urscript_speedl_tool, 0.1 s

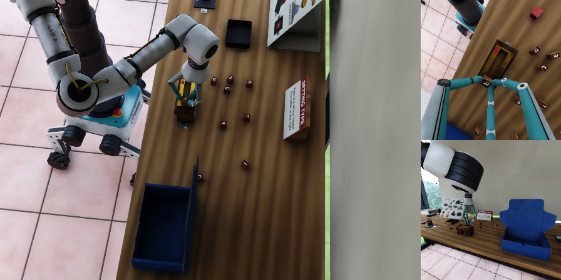R -46 1468 968, -15 99 2, 98 15 -11, 14, tips 0 -28 198, 6 3 199, -6 3 199. Base. Camera 1568, 1 87 49, 100 -2 0

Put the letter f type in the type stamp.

speedl(in_tool([0.000, 0.008, 0.000, -0.13, -0.01, 0.00]), a=5)
rq_move(255)
set_thumb([0.000, 0.000, 0.000])
set_index([0.000, 0.000, 0.000])
set_middle([0.000, 0.000, 0.000])
set_base([0.000, 0.000, 0.00])
